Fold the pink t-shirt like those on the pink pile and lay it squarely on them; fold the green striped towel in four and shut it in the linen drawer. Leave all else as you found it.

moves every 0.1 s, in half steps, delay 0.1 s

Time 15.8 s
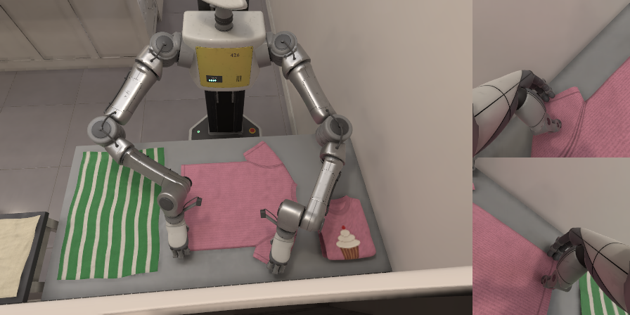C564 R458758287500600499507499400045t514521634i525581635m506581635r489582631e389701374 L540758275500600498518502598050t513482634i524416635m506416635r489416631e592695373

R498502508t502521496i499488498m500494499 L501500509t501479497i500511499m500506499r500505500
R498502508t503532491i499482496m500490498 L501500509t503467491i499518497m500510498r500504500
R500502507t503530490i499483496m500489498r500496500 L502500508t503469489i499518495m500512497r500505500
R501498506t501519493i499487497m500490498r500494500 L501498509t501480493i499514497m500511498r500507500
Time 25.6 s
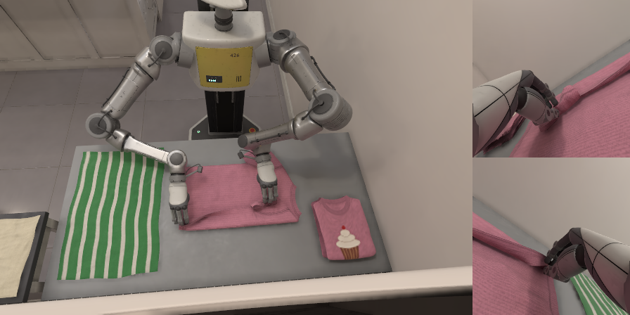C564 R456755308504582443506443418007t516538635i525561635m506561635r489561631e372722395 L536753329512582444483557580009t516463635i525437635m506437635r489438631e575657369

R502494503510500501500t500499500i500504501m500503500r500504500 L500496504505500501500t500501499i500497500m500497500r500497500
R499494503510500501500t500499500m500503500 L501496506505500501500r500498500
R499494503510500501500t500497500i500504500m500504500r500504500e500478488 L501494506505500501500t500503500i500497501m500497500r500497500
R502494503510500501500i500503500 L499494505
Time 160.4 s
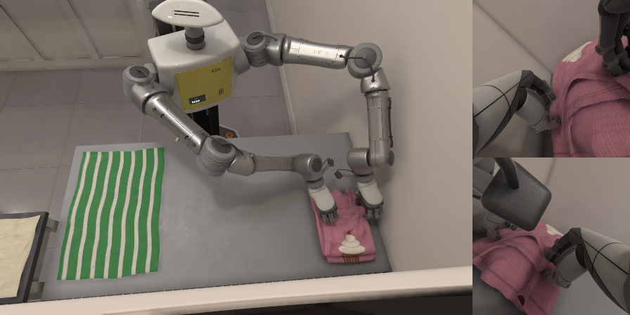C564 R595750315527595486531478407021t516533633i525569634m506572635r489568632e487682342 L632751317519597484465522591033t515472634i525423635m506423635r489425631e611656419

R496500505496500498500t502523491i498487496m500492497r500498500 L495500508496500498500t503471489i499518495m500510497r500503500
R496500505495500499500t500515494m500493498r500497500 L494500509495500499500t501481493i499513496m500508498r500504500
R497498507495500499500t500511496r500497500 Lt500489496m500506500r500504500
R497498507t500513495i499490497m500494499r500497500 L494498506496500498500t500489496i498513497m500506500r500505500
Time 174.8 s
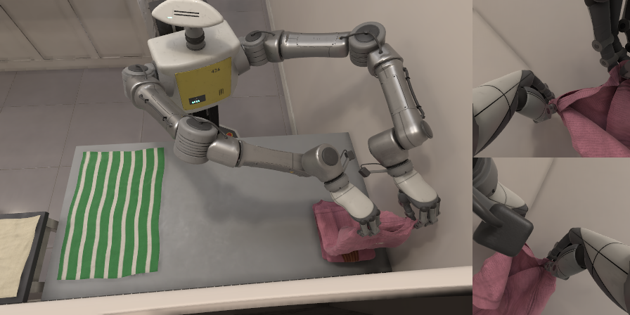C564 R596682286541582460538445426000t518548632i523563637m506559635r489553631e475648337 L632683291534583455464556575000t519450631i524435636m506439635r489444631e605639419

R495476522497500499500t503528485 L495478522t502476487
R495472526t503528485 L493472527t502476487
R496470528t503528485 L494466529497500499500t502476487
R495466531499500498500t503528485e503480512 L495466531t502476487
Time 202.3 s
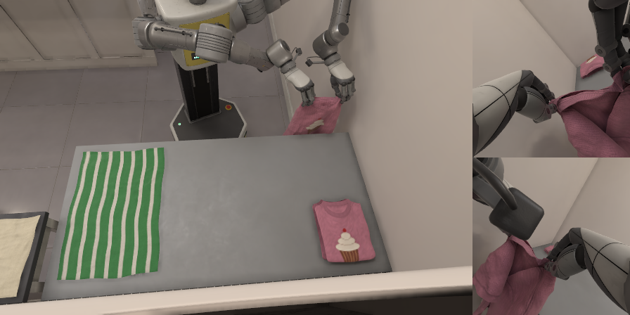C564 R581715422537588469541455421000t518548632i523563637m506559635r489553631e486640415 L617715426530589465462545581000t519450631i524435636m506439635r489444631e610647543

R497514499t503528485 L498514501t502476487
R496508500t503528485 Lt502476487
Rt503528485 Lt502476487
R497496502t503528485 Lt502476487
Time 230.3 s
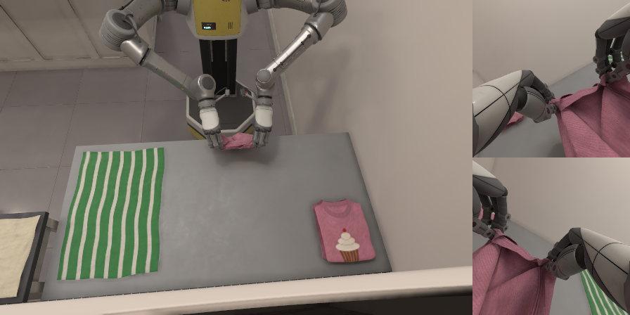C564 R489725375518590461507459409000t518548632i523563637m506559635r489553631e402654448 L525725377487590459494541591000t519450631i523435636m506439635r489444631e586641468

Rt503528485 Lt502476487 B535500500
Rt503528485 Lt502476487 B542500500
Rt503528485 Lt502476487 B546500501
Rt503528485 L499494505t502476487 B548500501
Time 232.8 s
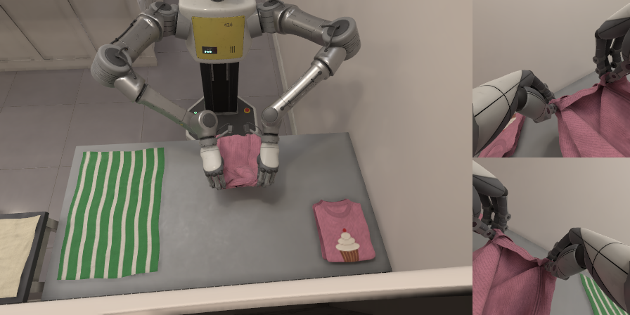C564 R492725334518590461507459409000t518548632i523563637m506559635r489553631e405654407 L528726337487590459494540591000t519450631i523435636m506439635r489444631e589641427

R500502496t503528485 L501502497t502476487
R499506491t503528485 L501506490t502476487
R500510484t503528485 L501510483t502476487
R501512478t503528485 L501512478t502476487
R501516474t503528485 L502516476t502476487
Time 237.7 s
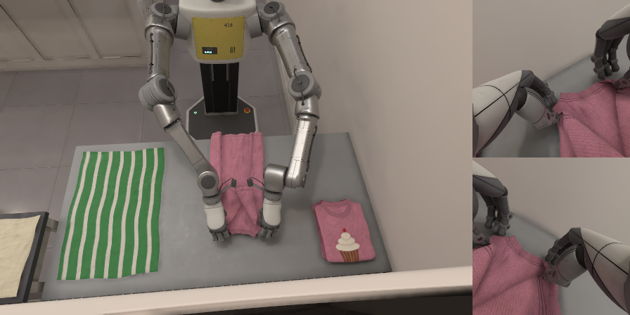C564 R495755297517597481507479402023t515529634i525569635m506569635r489569631e437679401 L531755299486597479493521598023t515469634i525430635m507430635r489430631e567681411

Rt499492500i500511500m500511500r500510500 L498498504500500500500t498510499i500489500m500489500r500489500
Rt498490500i500511500m500511500r500510500 Lt498511500i500489500m500489500r500489500
Rt499491500i500509500m500508500r500508500 Li500492500
Ri500505500m500505500 Lr500496500
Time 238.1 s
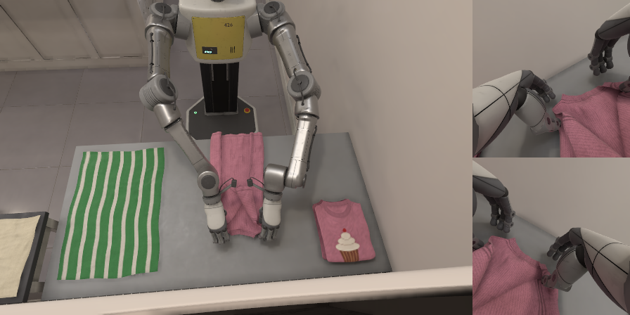C564 R495754297517597481507479402047t513519634i525582635m506583635r489583631e437679401 L531754299486597479493521598049t513481634i525417635m507416635r489416631e567682411

hold
R497498507r500501500 L500496507
R495498508 L499496510
Rt500499500
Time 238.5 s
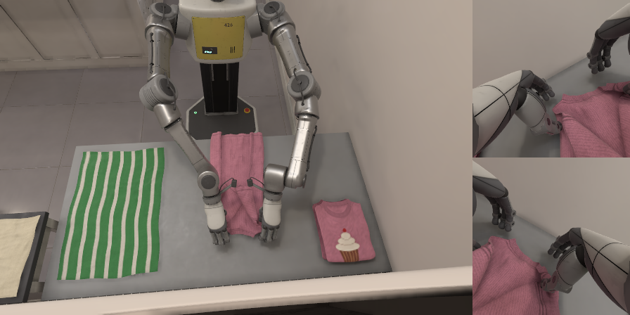C564 R495754297517597481507479402057t513514634i525587635m506588635r489588631e437679401 L531754299486597479493521598057t513486634i525413635m507413635r489412631e567681411

hold
hold
R497490507t500498500i500501500m500501500r500501500 L499488505t500501500i500499500m500499500r500499500
R494480509502500499500t500497500i500502500m500502500r500502500 L501478509
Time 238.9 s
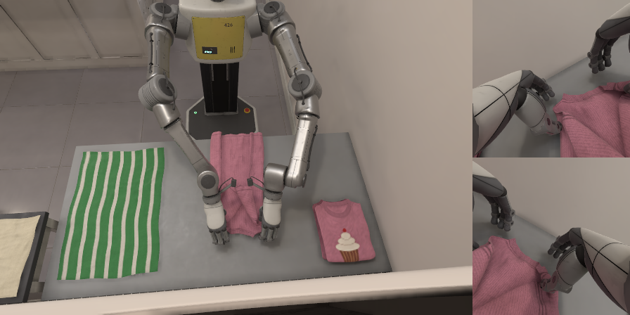C564 R495754297517597481507479402057t513514634i525587635m506588635r489588631e436679401 L531754300486597479493521598057t513486634i525412635m507413635r489412631e567681411

R493470511503500501500t499496500i500503500m500503500r500503500 L502468511502500499500t500503500i500497500m500497500r500497500
R491466512503500501500t500499500i500502500m500501500r500502500 L504464514503500501500t500501500i500499500m500499500r500499500
R492464517503500501500t500497500i500504500m500504500r500504500 L505462516504500500500t499504499i500496500m500496500r500496500
R489460516504500500500t500499500i500502500m500502500r500502500 L506460517504500500500t500502500i500499500m500498500r500498500
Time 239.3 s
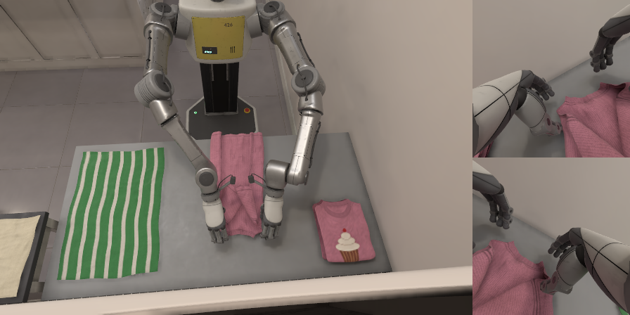C564 R494749298517597482507481402063t512511634i525590635m507590635r489591631e435674401 L532749301486597480493519598061t512488634i525410635m507410635r489410631e569676412

R487460522504500500500t499496500i500504500m500505500r500504500 L506460525504500500500t499504500i500496500m500495500r500495500
R486462527504500500500t500499500i500501500m500501500r500501500e486460504 L507462531505500501500t500501500i500499500m500499500r500499500
R482462536505500501500t499496500i500504500m500504500r500504500e479452508 L510460536505500501500t499503500i500496500m500496500r500496500
R480460545505500501500t500498500i500502500m500501500r500502500e473448509 L511460545505500501500t500501500i500498500m500499500r500499500
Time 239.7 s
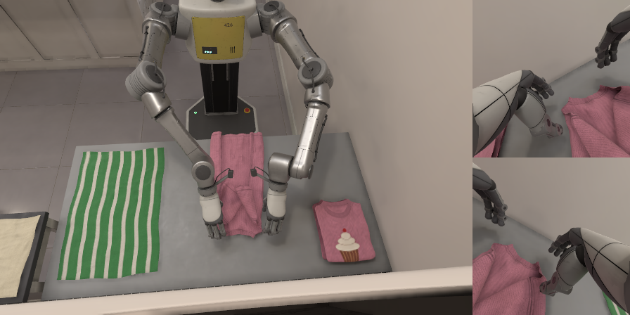C564 R492741302517597485507483402069t512508634i525594635m507594635r489594631e430665402 L533741306485598483493516598068t512491634i525407635m507407635r488406631e574669414

R479462555507500500500t499495500i500505500m500504500r500505500 L510460555504500500500t499505500i500495500m500496500r500496500
R476464561507500500500t500498500i500501500m500501500r500501500 L510460562506500499500t500502500i500499500m500499500r500499500
R477468566507500500500t499496500i500504500m500505500r500504500 L511466568507500500500t499504500i500496500m500496500r500496500
R478474567507498500500t500498500i500502500m500502500r500502500 L510472571507500500500t500501500i500499500m500498500r500498500
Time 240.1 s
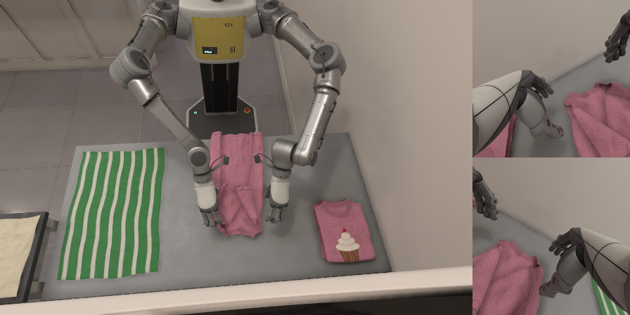C564 R487734313517598488506487401077t511504634i525597635m507597635r489598631e421653404 L536734316485598486493513599075t511495634i525403635m507404635r488403631e581657418

R481482568507498500500t499495500i500505500m500505500r500505500e465464516 L510480571507502500500t499504500i500496500m500495500r500495500
R482488567507500500500t500498500i500502500m500502500r500502500e470468516 L507488569507502500500t500502500i500499500m500498500r500499500
R484496566t499496500i500504500m500505500r500504500e471478513 L506496567507500500500t499505500i500496500m500496500r500496500
R485500563505500501500t500498500i500502500m500502500 L504498563t500502500i500498500m500499500r500499500
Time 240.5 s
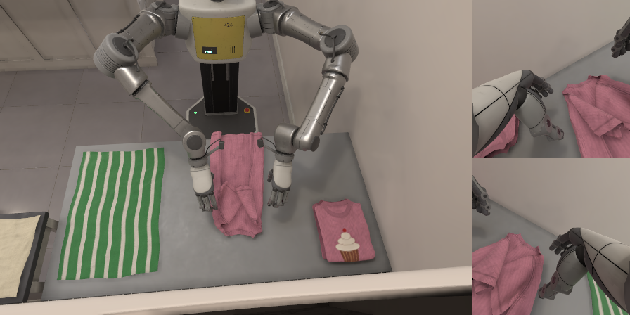C564 R484730327517598492507491401085t510500634i525602635m507602635r489602631e412645408 L538730330485598490493509599082t511498634i525400635m507399635r488399631e588647425

R485504560t499495500i500505500m500505500r500505500 L504502563504500500500t499504500i500495500m500496500r500495500
R487504559505500501500t500498500i500502500m500502500r500502500 L502504562504500500500t500502500i500498500m499498500r500498500
R489506558t499496500i500505500m500505500r500505500 L503506559504500500500t499504500i500495500m499495500r500495500
R491508555504498500500t500498500i500502500m500503500r500503500 L501508556504500500500t500502500i500498500m500498500r500498500
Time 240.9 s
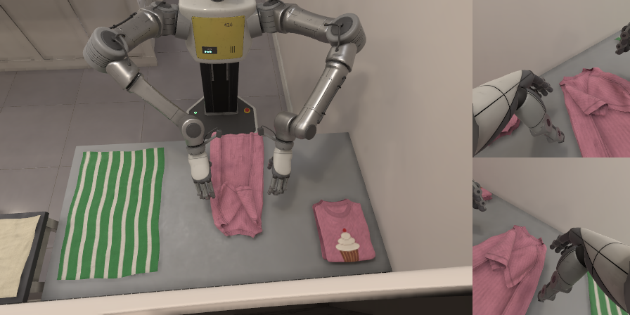C564 R481731339516599495506493400094t510496634i525606635m507606635r489607631e405642411 L539731342485598492493507600090t510502634i525396635m506396635r488395631e592640430

R491510550t499496499i500504500m500505500r500505500e484500505 L501508551504500500500t499504500i500496500m500495500r500495500
R492510545504500500500m500502500r500502500 L499510548t500502500i500498500m500498500r500498500
R492510540t500497499i500502499m500503500r500503500 L500512542t499504499i500496500m500495500r500495500
R494512536t500499500m500501500r500501500 L500510538503500501500t500502500i500498500m500498500r500498500
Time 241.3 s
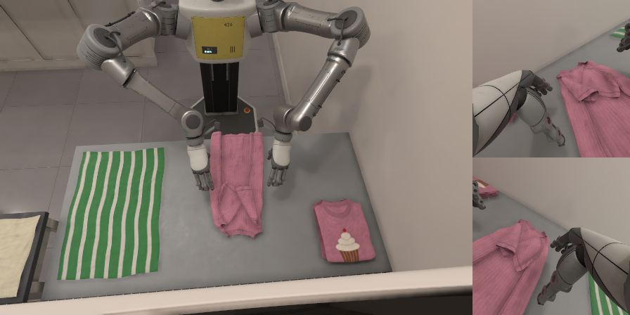C564 R479733348516599497507495400103t509491633i525611635m507611635r489611632e400641413 L539733352485599494493505600099t509507634i525391635m506392635r488391632e595637434

R497510530t500499500i500501500m500502500r500502500 L497508530t500503499i500498499m500496500r500497500
R498508524i500504499r500501500 L497508525m500498500
R498504515
L500500507
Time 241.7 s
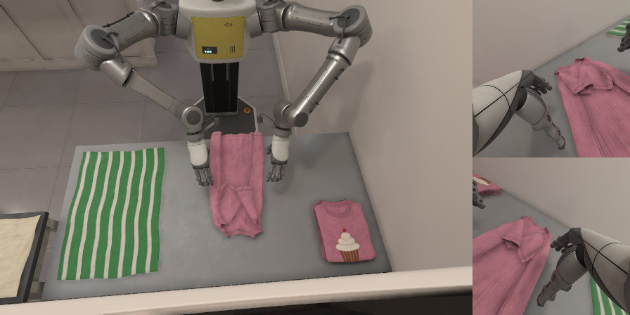C564 R479735354516599497507496400104t509490633i525612635m507613635r489613632e397643413 L539735358484599495493504600104t509510633i525388635m506388635r488387632e597637435

L499498503
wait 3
R500498500 L500500500
R502498499
hold
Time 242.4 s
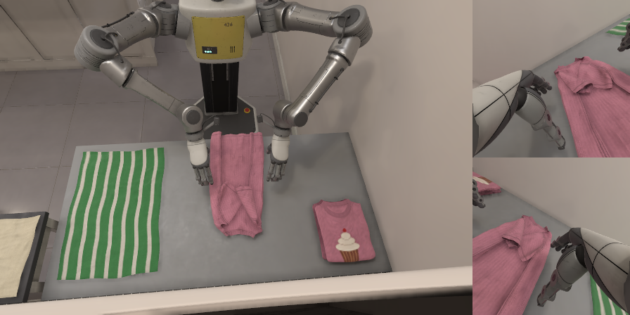C564 R479736354516599497507496400104t509490633i525612635m507613635r489614632e397643413 L539735358484599495493504600104t509510633i525388634m506388635r488387632e597637435

hold
hold
R501506502503500501500
R505516501
R512526500e519518486
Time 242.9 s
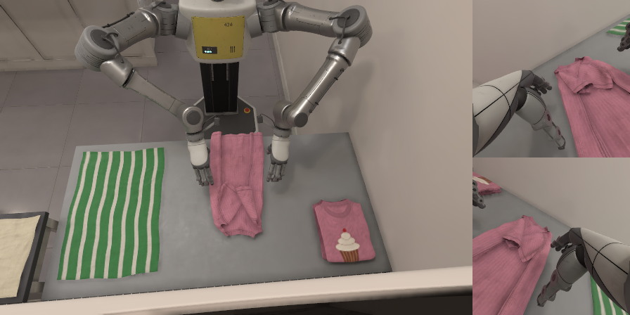C564 R479736354516599498507497400104t509490633i525612635m507613635r489614632e398643413 L539736358484599495493504600104t509510633i525388634m506388635r488387632e597637435

R513532499e521522485
R513538499502500499500e522530482
R513540499
R515540498502500499500
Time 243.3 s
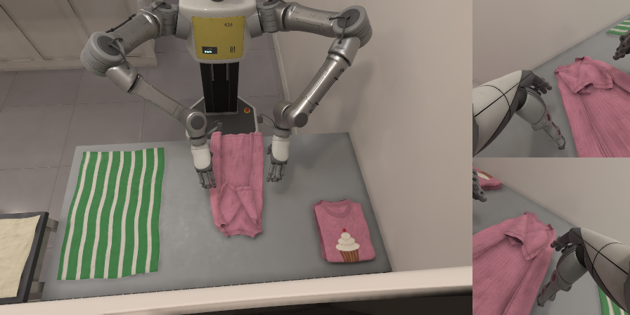C564 R482743353516599499507498400104t509490633i525612635m507613635r489613632e401647410 L539736358484599495493504600104t509510633i525388634m506388635r488387632e597637435

R513542499
R511540498500500500500
R508536498
R505530497
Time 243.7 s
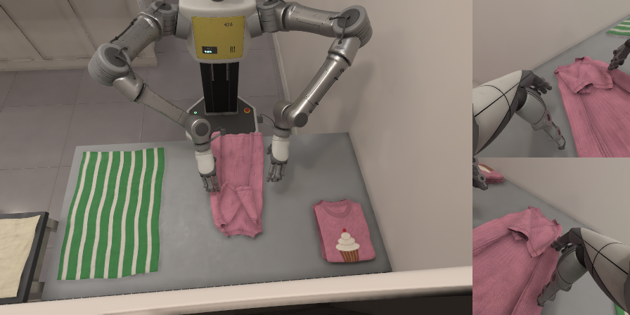C564 R484751352516599500507499400104t509490633i525612635m507613635r489614632e404654407 L539736358484599495493504600104t509510633i525388634m506388635r488387632e597637435

R503522498
R500516500
R498510501
R499506503
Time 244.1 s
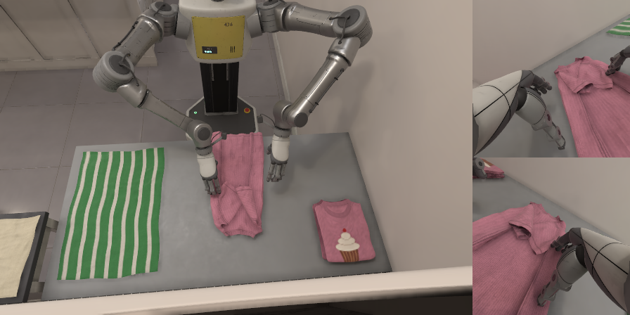C564 R486757352516599500507499400104t509490633i525612635m507613635r489614632e405659406 L539736358484599495493504600104t509510633i525388634m506388635r488387632e597637435

R499504503e508504498
R504502502e512500497
R508500502m499500500
R514500503
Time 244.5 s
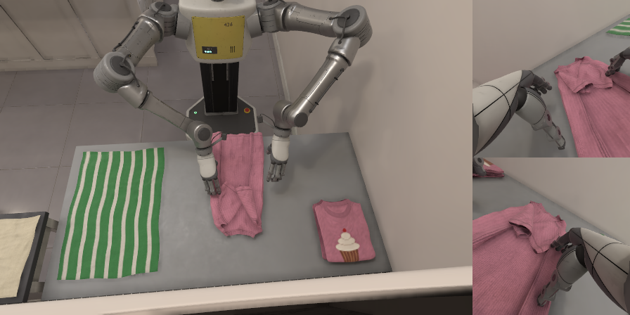C564 R486758352516599500507499400104t509490633i525612635m507613635r489613632e406660405 L539736358484599495493504600104t509510633i525388634m506388635r488387632e597637435

R515500502
R518500503
R519500505
R519500505
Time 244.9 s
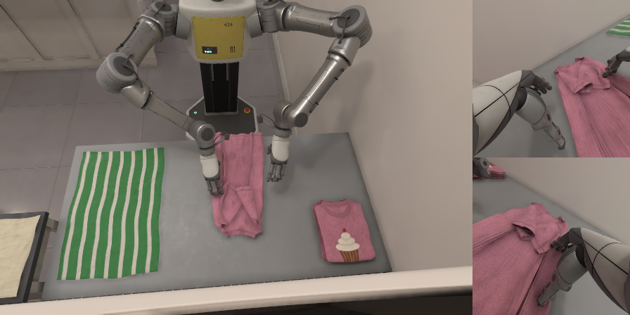C564 R489758352516599500507499400104t509490633i525612635m506613635r489613632e408660405 L539736358484599495493504600104t509510633i525388634m506388635r488387632e597637435

R516500504m501499501
R511500503
hold
hold
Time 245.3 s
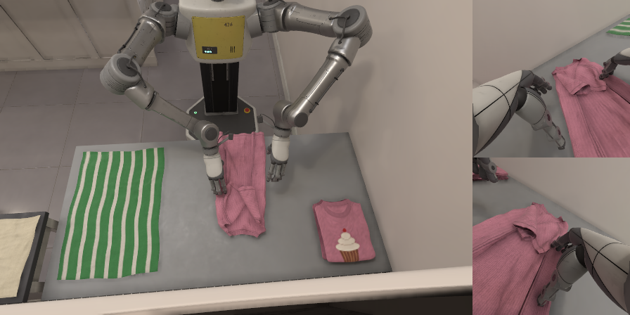C564 R492758352516599500507499400104t509490633i525612635m506613635r489614632e411660404 L539736358484599495493504600104t509510633i525388634m506388635r488387632e597637435

hold
Rm501499500
Rt500499500
Rm500498500
R495500503
R489500502
R484500500m500499500
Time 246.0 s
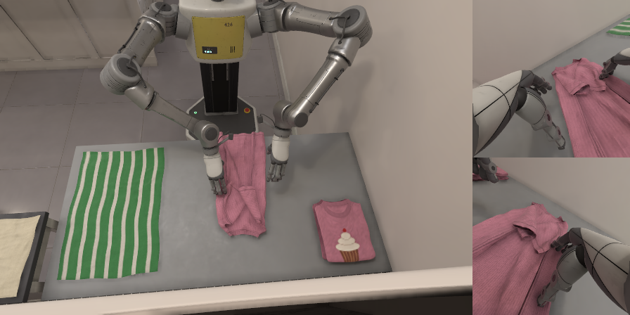C564 R491758352516599500507498400104t509489633i525612635m507613635r489613632e410661404 L539736358484599495493504600104t509510633i525388634m506388635r488387632e597637435

R482500501
R482500501t500501500
R485498502
R492494502e503492501
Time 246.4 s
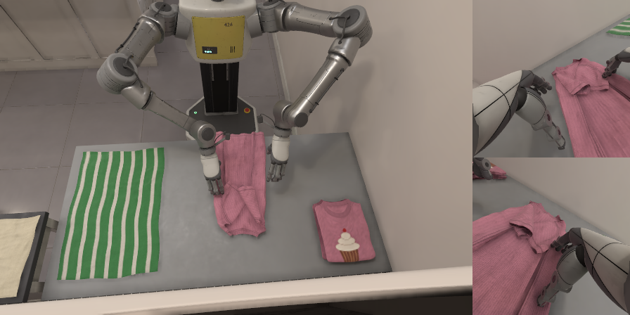C564 R488758352516599500507499400104t509490633i525612635m507612635r489614632e408661405 L539736358484599495493504600104t509510633i525388634m506388635r488387632e597637435

R496486505500500500500t500503501i500498500m499498500r500497500
R501472509496500500500t500502501
R502460515490500499500t501505501m500497500
R502454522486500499500t501506500i500500499m500495500r500496500
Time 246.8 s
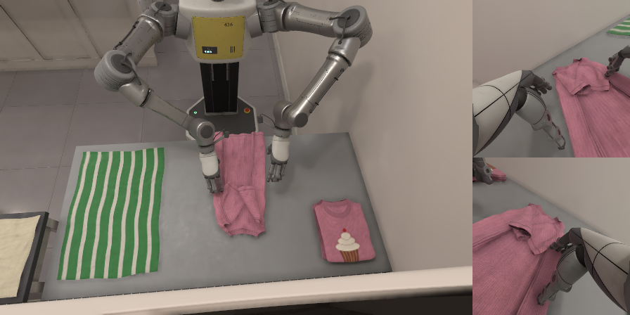C564 R488754353516599498507497400100t509492634i525607637m506610635r489611632e407658405 L539736358484599495493504600104t509510633i525388634m506388635r488387632e597637435

R501454525486500499500t501507500i500499499m500492500r500493500
R503456524486500499500i500497498m500494500r500491500e494484506
R504466521487500498500t501504500i500498498m500495500r500496500e496486505
R504480514t501504500i500498498m500496500r500496500
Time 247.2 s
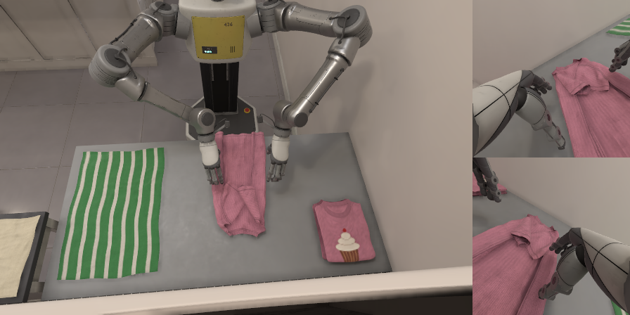C564 R489745357517598487507486401086t510500634i524601637m506603635r489602631e404655407 L539736358484599495493504600104t509510633i525388634m506388635r488387632e597637435

Rt500506500i500504499
Rt500501500i500503500m500499500r500500499
R498500501i500498500r500499500
hold
